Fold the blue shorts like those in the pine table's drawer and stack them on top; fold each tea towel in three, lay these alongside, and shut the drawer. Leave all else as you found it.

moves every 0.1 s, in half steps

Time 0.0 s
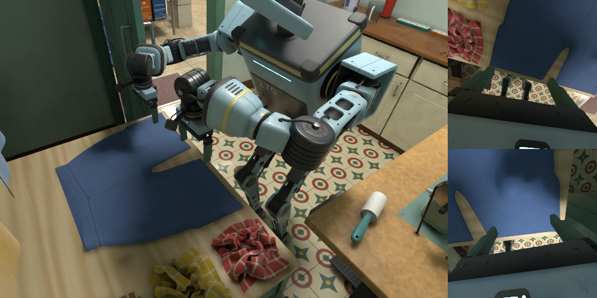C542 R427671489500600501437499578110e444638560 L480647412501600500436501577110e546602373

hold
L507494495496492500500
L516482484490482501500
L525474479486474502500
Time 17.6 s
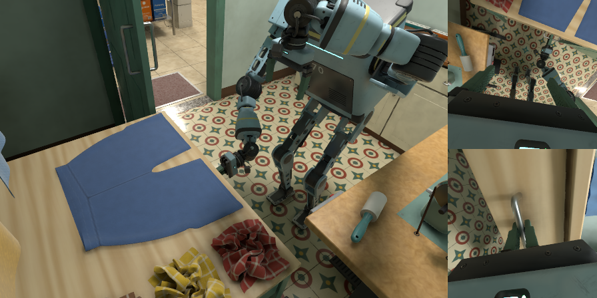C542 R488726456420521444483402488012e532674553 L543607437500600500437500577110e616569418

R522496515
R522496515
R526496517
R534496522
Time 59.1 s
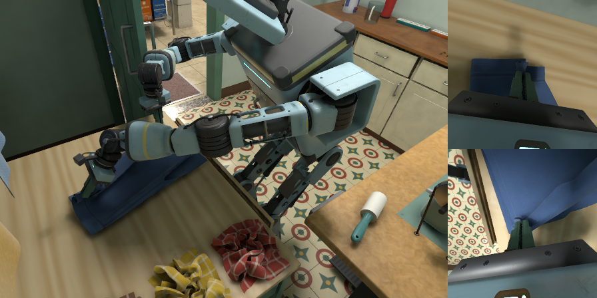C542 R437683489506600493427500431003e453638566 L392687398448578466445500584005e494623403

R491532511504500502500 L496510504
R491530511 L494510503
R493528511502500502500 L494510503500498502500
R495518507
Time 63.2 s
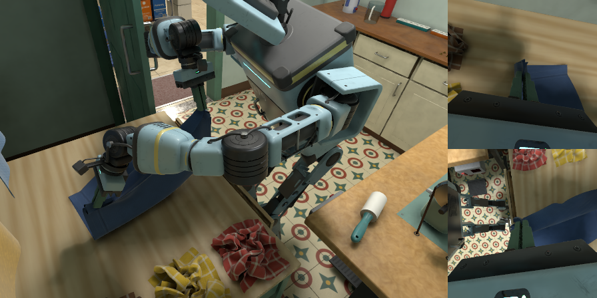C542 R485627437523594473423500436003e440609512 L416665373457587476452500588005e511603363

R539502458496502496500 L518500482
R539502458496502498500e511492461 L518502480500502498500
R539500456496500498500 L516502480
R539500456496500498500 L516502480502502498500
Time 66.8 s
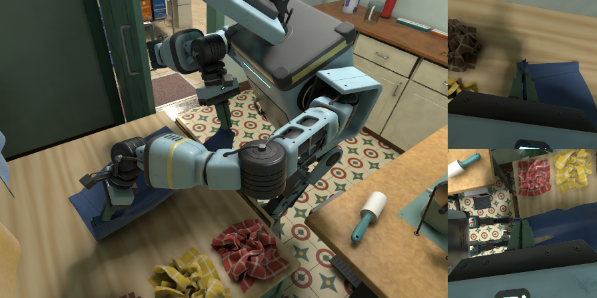C542 R502628417526591468422501438003e447608493 L424666364459588478454500589005e519603354

hold
hold
hold
hold
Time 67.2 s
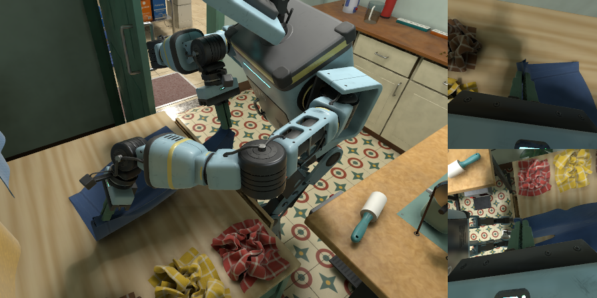C542 R502628417526591468422501438003e447608493 L424666364459589478454500589005e519603354

hold
hold
hold
hold
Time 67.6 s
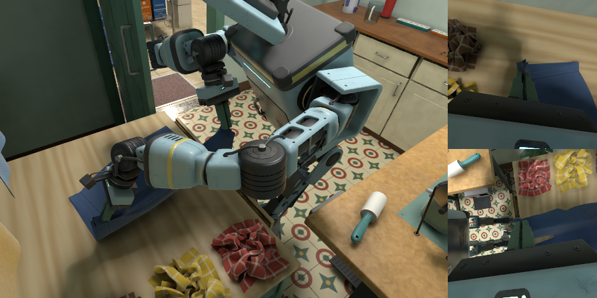C542 R502628417526591468422501438003e447608493 L424666364459589478454500589005e519603354

hold
R490510501 L498502504
R478522499 L495506506
R472528499 L493508507
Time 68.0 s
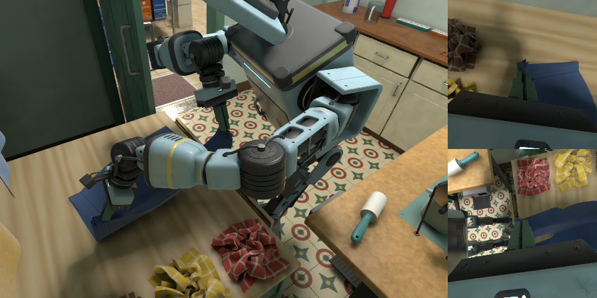C542 R501629417526591468421501438003e446610494 L424666364459588478454500589005e519604355

R472528499 L493508507e489498509
R474528499 L493508507
R474528499498500502500 L493506505
R474528499 L493506505
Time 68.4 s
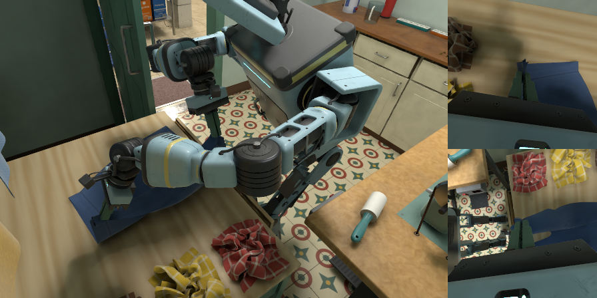C542 R494636417526591467422500438003e445614498 L422668366459589478454500589005e517604357

R474528501 L493506507500500502500
R474526513 L493506511
R475524523502498500500 L490506513500500502500
R474522529504498502500 L488504513
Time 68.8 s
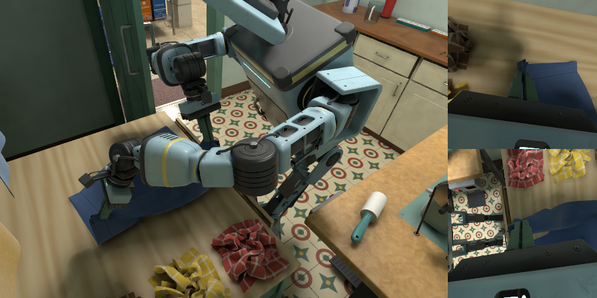C542 R489642419526591467422500438003e444618503 L420670368458588478454500589005e516605358

R476522531 L488504513498498502500
R476524529504498502500 L488504513
R476524529504498502500 L488506513498498502500
R476522529504500502500 L488504513500498504500
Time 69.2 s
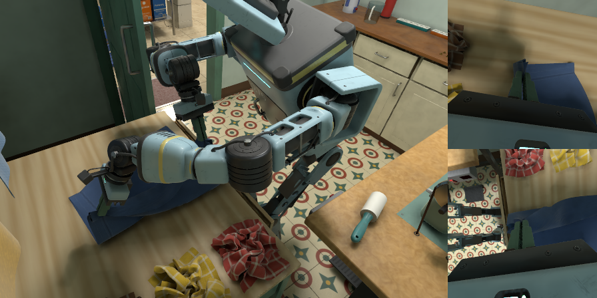C542 R484646425525592470423500437003e442621510 L418670370457587477453500588005e513606361

R476522529504500502500e492504535 L488504513
R474518533504498502500 L486504515500500502500
R472512535504498502500 L486504515498500502500
R472508537504498502500 L486504515
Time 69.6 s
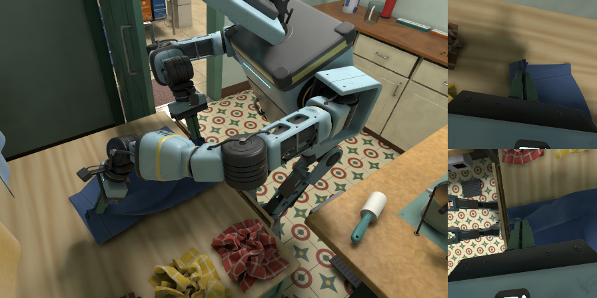C542 R479651432523593472423500436003e440622517 L415672373456587476452500588005e511607363

R474508537504498504500 L486506515500498502500
R472508537 L486506517500498502500
R472508537504500502500 L484504516
R471508539504500502500 L484504514498500502500
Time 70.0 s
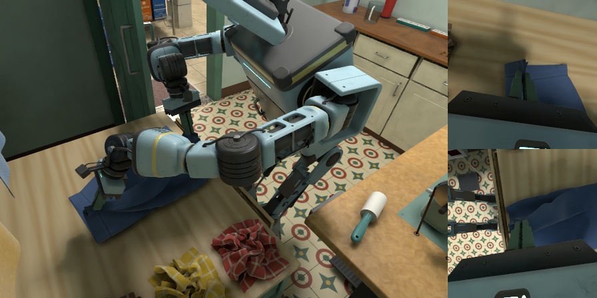C542 R472653441521594475423500436003e440622526 L412673377455586475452500587005e508608367

R472510537504498504500 L486504515e490498517
R472510537504498504500 L486504517500500502500e488498519
R472510537506500503500 L484502516500498504500
R472514537506500503500 L486506517
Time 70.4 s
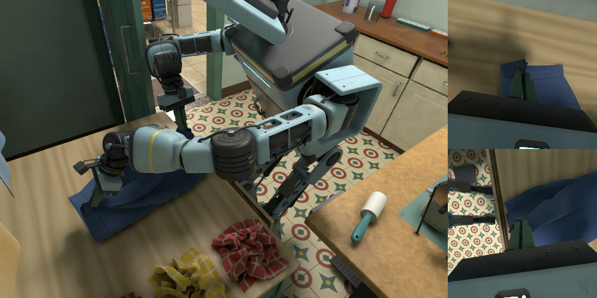C542 R466655449519596477424500435003e440622534 L409674380454585474451500587005e505609371

R472518537504498504500 L486506515498498502500
R473518539504498504500 L486506515498498502500
R473518539506498505500 L486508517
R473518539506498503500 L486508517500498504500
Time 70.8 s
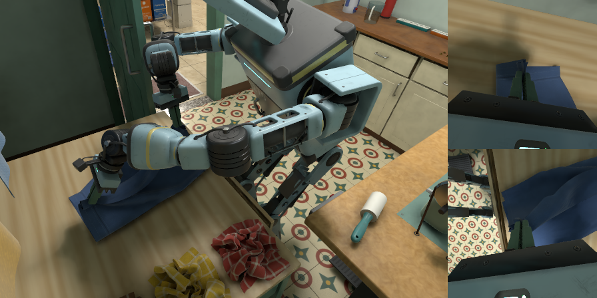C542 R460658457516597481425500434003e440623542 L406675383453584473450500587005e503610375

R473518539504498502500 L486506515
R473518539504498504500 L486506515498498504500
R474518537506498505500e506496537 L484506516
R474518537506498505500e506494533 L484508514498498502500
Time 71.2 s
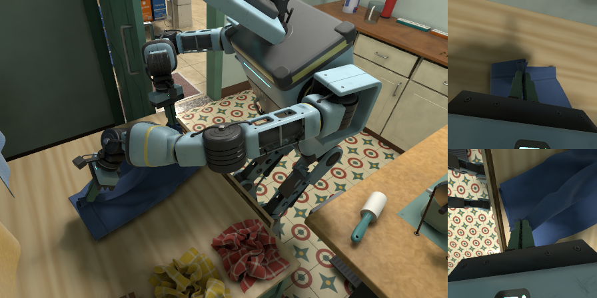C542 R454663465514598484426500433003e442623550 L403677387452583471449500586005e500612380

R474518537504498504500e508496535 L486508515500498504500
R476520535504498502500 L488508515
R478522532504498502500 L488508513498498502500
R479524528504498502500 L486510513498498502500
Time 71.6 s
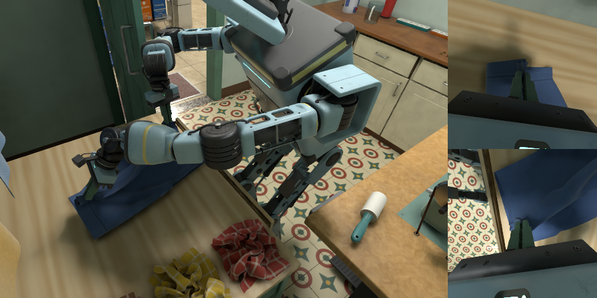C542 R449667473512598487426500432003e444623556 L400678390451582470448500585005e498614384

R481524528504500502500 L486512513498498504500
R479522528504500502500 L488510513
R479522528502498504500 L488510513498500502500
R480524530502498504500 L488510513498500502500
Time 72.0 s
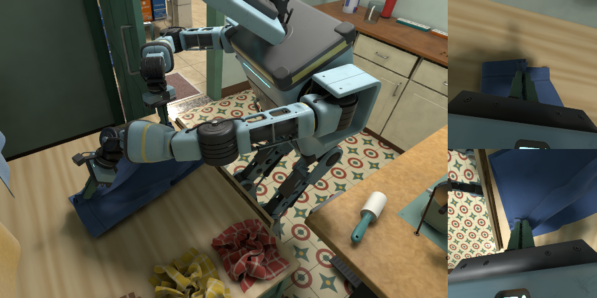C542 R444672479510599489427500432003e446624561 L397681392450580468447500585005e497617390

R480524530504500502500 L488510513498498504500
R479522528504500502500 L488510513
R479522528 L488512513
R481526526502500502500 L486512513500500502500
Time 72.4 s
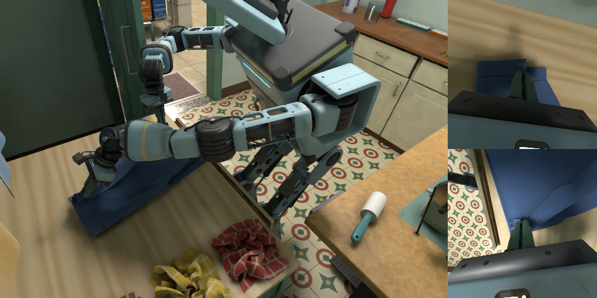C542 R440677485509599491427500431003e448625566 L395683395449579467447500585005e495619396

R483530524504500502500 L489514511498498504500
R483530522 L489516511
R483532522504500502500 L489516511
R483532522 L489514511500498502500
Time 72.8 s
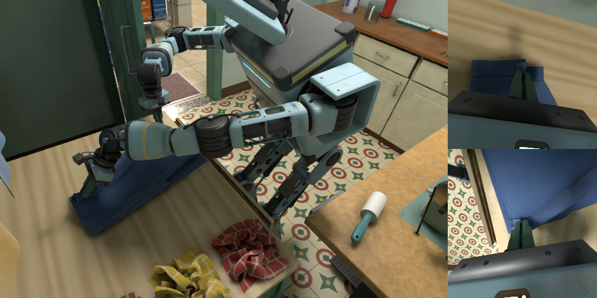C542 R437682489507599492427500431003e450627569 L392686397448578466446500584005e494623403

R484528520502500502500 L491516509
R490518513502500502500 L493510505498498502500
hold
hold
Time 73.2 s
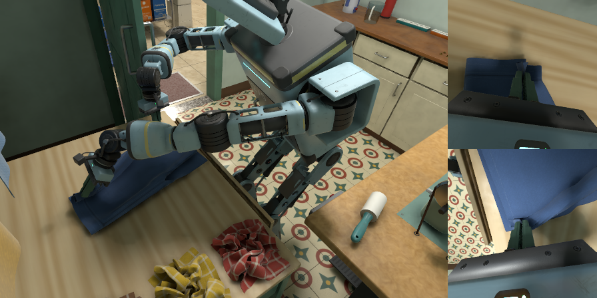C542 R434688492506600494427500431003e451628570 L391688400447578465445500584005e494626411

hold
hold
hold
R509480491 L503492494500500500500
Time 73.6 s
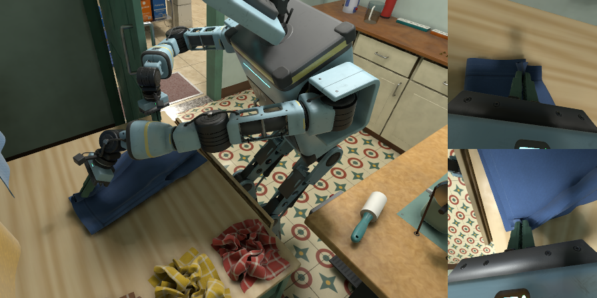C542 R434687492506600494427500431003e451628570 L391688399447578465445500584005e494626411

R518460482498500498500 L509484489500500498500
R521452476496500498500e491482491 L512482485502502498500
R523454476496500496500e489482489 L512484487502502498500
R523452476 L512482487
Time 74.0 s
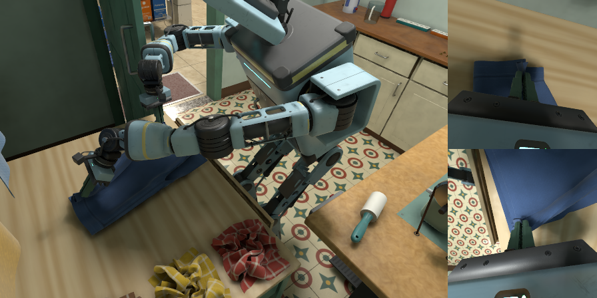C542 R439677487508599491427500432003e449625568 L393685397448579466446500584005e494622401

R523454476498500496500 L511484489500500498500e504478468
R521454476496500496500 L510480487502502498500
R521454476 L512482487502502496500
R521454476496502498500 L512482487
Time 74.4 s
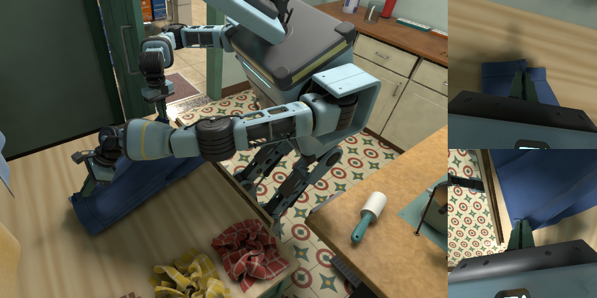C542 R444667482510599489427500432003e447622565 L395681394449580468447500585005e495617393

R521452476496502496500 L511484489500500498500
R521452478 L509482489500502498500
R523454476498500498500 L509482489
R521454476496500498500 L510484487502500498500
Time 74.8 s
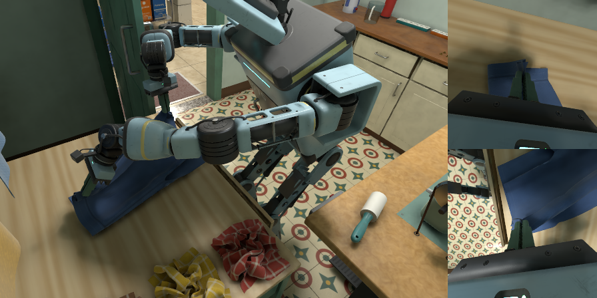C542 R447658478511599487426500432003e444619560 L397677392450580468447500585005e497614388

R523454476496500496500 L512484487502500498500
R521452478496500496500 L509482489502502498500
R523454476 L509482489
R528462469496500496500e489480473 L514486485500500498500
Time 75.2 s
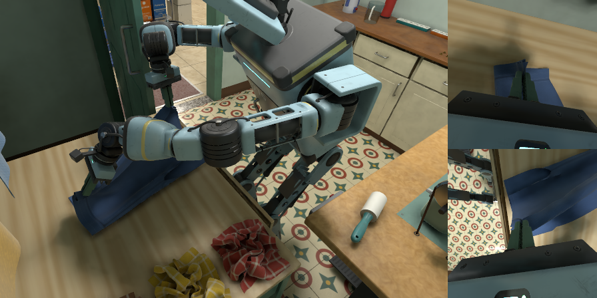C542 R453647472514598485426500432003e442616555 L400673389451582470448500585005e499612383

R535472462496500496500 L516490482500500496500
R535476460496502496500 L514490482
R537476460496502496500 L514490483502502498500
R535476460494500495500 L516490484
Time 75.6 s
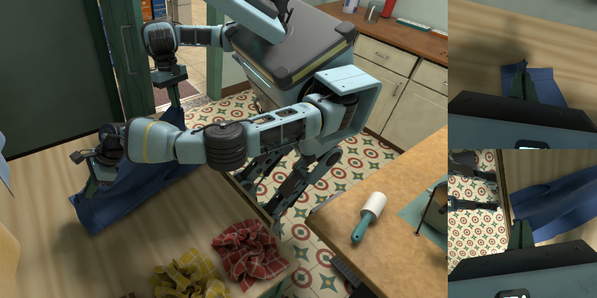C542 R461642463517597482425500433003e440613547 L403671385452583471449500586005e501610378

R535476460494500495500 L516490484500502498500
R537476460494500495500 L516490484e510484479
R537476460496502496500 L516490484502500498500
R537476460496502496500 L516490482502500498500
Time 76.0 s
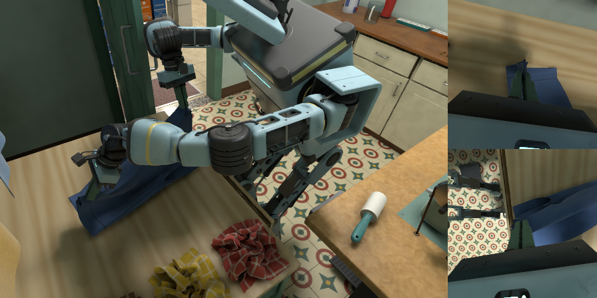C542 R468637455520596478425501434003e438612537 L407669382453584472449500586005e504607373

R535474460494500497500 L516490482502502496500
R535476460494500497500 L516490482
R535476462496502496500 L514488483
R537476462496502496500e501480458 L514488482500502498500
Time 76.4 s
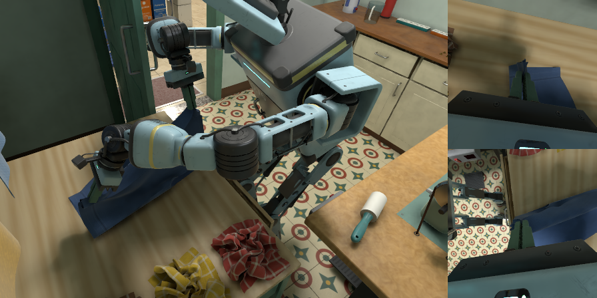C542 R476632446522594475424500435003e438610527 L410667378454585474450500587005e507605369

R537476460494500495500 L516490484
R537476460494500495500 L516490484502500498500
R532480463496502496500 L514492485502500498500
R515502476 L507500491
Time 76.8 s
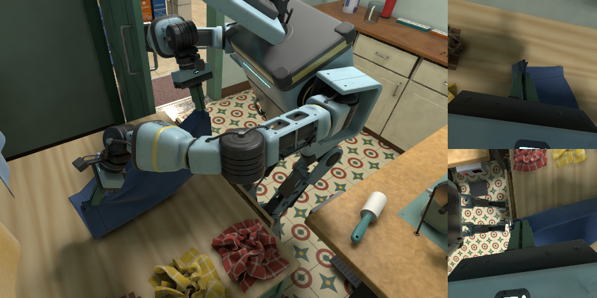C542 R483628438524593472424500435003e439606518 L413665375455586475451499587005e510604365

R497530488498500500500 L500510500
R488544497 L496516504
R486546498 L495516506
R486544496 L495514506
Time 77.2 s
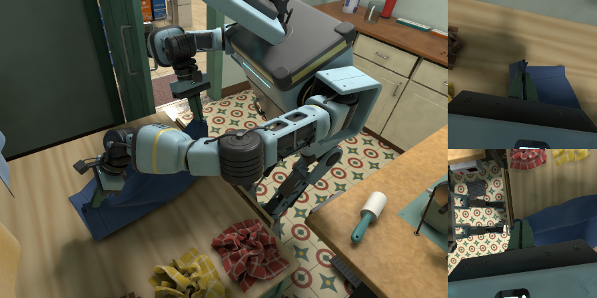C542 R481636437524593471424500435003e439611519 L413668376455586475451500587005e509606365

R488544497 L496512504
R486544496 L496514504
R486544498 L495514506
R481536512 L493512507
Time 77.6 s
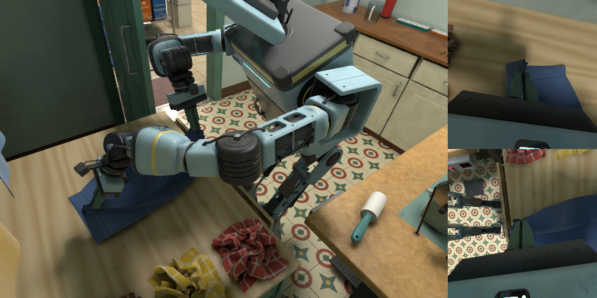C542 R478645436524593472424500435003e439617521 L412671376455586475451500587005e508608367

R475526527502498500500 L491508511
R474522535502498502500e497504542 L488506515498500502500e488498517
R474520535 L486506515498498504500
R472520533502500502500 L489506511
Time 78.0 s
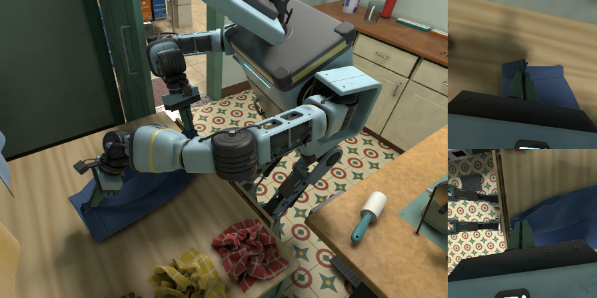C542 R472651444524593472424500435003e439619529 L409673379454585474450500587005e506608370

R472522533 L488508513
R472522533504498502500 L486508513500500502500
R472522535 L486508515498500504500
R472524537502498502500 L486508515498498504500
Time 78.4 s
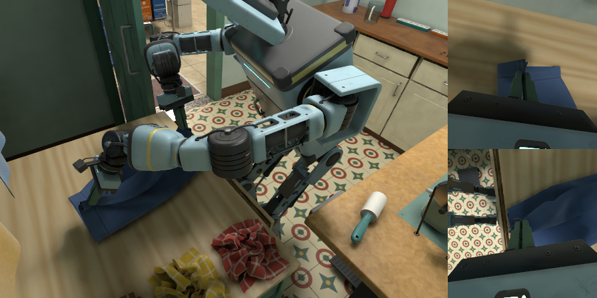C542 R467655450523594474425500434003e439621537 L407674382453584473450500587005e504610373

R471528541 L486510517
R473530541502498502500 L486512517498498504500
R473528541 L484512516
R471528541504498502500 L484510516498500504500
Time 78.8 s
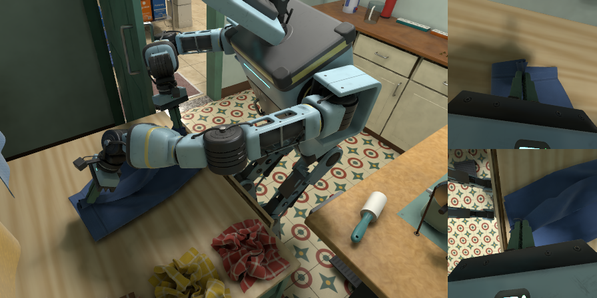C542 R460662460522594475426500433003e441624547 L403677386452583471449500586005e501612378

R471528541 L484508516
R471530541 L484512518500498504500
R473530541502500502500e513500542 L484512516500498504500
R473534539502498502500e514500538 L486514517498498504500
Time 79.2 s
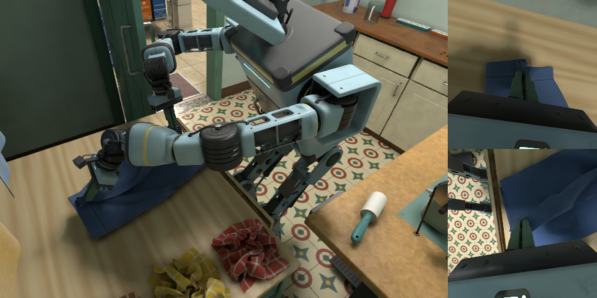C542 R454668469521595477426500433003e444625556 L400679389450581470448500585005e499615383

R474538535 L486514515
R474542535 L486518515498498502500
R474540537 L486518515500496502500
R474540535502498502500 L486518515
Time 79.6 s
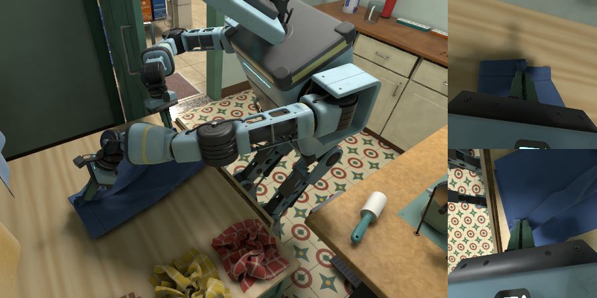C542 R449676475521595477427500432003e447627564 L397683392449580468447500585005e497618390

R474540535 L486518515498498502500
R474540535 L484518514498498504500
R476536533 L486514515
R485522522 L493510509500498502500
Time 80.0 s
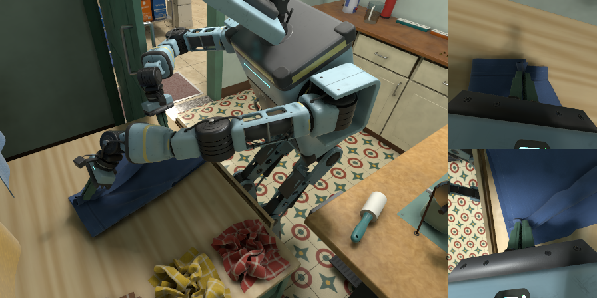C542 R443685483520595478427500432003e451629569 L394686396449579467445500584005e495622398

R495508507
hold
hold
hold
hold
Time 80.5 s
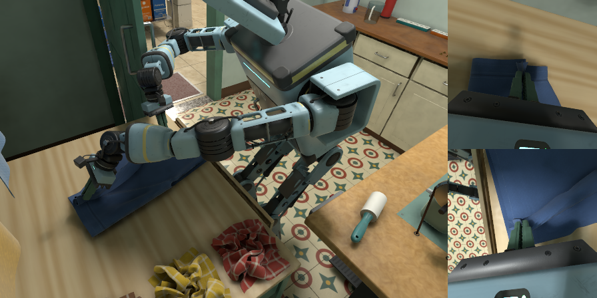C542 R443686484520596478427500432003e451629570 L394687396448579467445499584005e495622398

hold
hold
R498500502504498502530 L498500502498500500517
R496500504506498505500 L495500506
R495502506506500505500 L493502507498500502500
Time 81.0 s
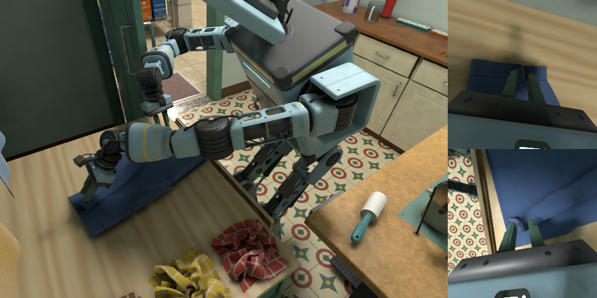C542 R442685484518596481428500431032e451629569 L393687396448579466445500584022e495622400

R495502506506500505500 L493500507
R489498511509500507500 L488500517498508504500
R482494518511500509500 L481500524498516504500
R479494522511500511500 L477500526498518504500
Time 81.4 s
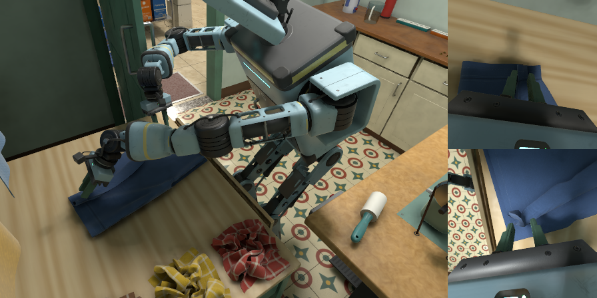C542 R439685487513598487428500431033e450628569 L390687400444577468451500587022e494624404

R479494524511500511500 L477498528497518506500
R479494524511500511500 L477498528497518506500
R482494520511500509500 L479498526498518504500
R488496513507500507500 L486500517
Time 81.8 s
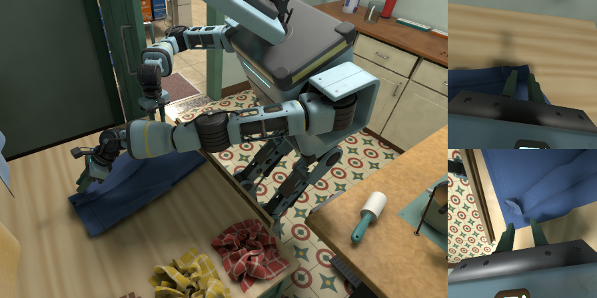C542 R435684491505600495428500431033e450626569 L386686405438575475463501593022e494625411

L495500506500504502500
hold
L500498496500500500500
hold
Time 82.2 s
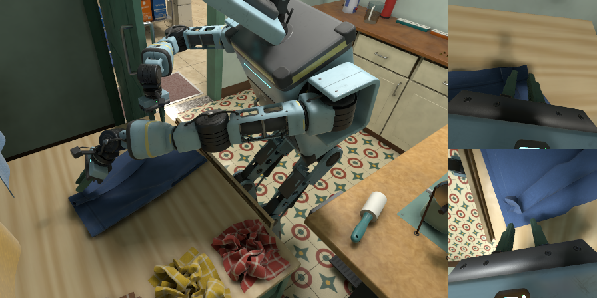C542 R435684492504600495428500431033e450626569 L385686405438574475463500593022e494626411

R500500500 L500500500
R500500500500500500516 L500500502500500500540
R504498500 L507496505500504500540
R508496501502502500500e498490502 L521494512500510498540e503474422
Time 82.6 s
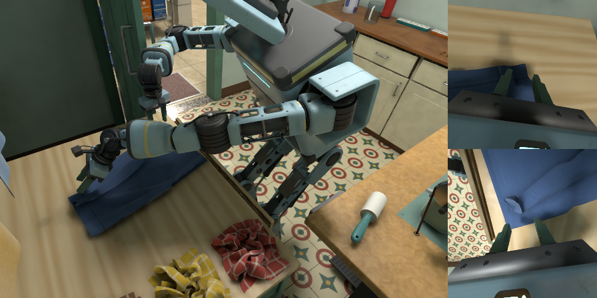C542 R435684492504600495428500431049e450626569 L386686407438574476465500594042e494625409

R512494501 L529494509500512498540e505468418
R512494501 L531496512500512498540
R512494503500502500500 L529494513500510498539
R514492504502502502500 L532490518500512498500
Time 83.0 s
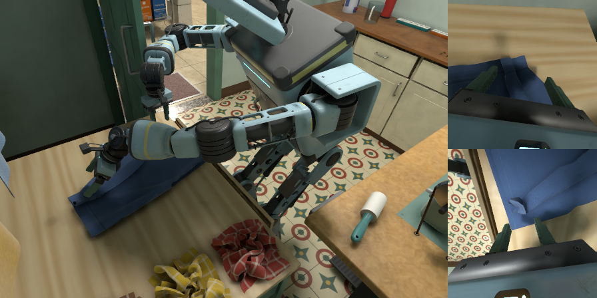C542 R438682492504600496427500432049e450624570 L392685409437575481472501596099e495619394

R519490506502504502500 L550486524500520496500
R527486507504504502500 L569482530500528496500
R531484508504504502500 L578480535500532496500e529462425
R532484506504504502500 L580480539503532494500e530464435
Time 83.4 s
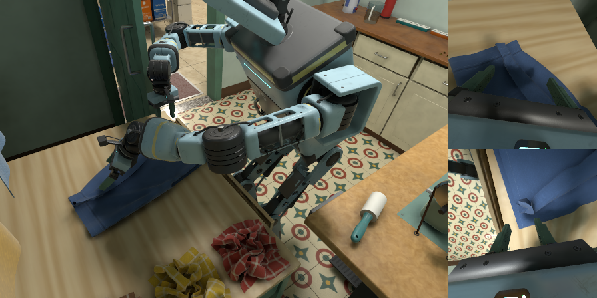C542 R444679494502600498425500434049e450623571 L407681416436577495493501600110e501613379

R531486508504506502500 L580482539503532494500e528468445
R529486507 L576486539501532494500
R518490504502502502500 L560502537500530496500
L544518537500528498500
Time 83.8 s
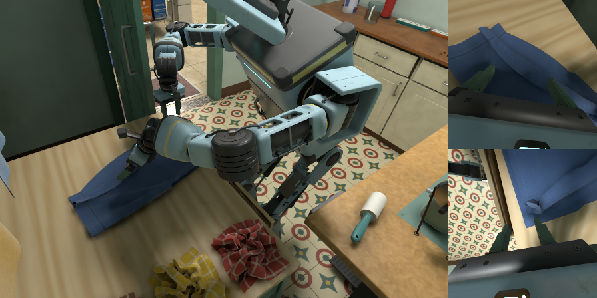C542 R449677495500600500423500436049e450623572 L422679424439579510515500599110e506608369

L536528536500528500500
L536528536500528500500e505506494
L538528537500526500500
L536524536500526500500
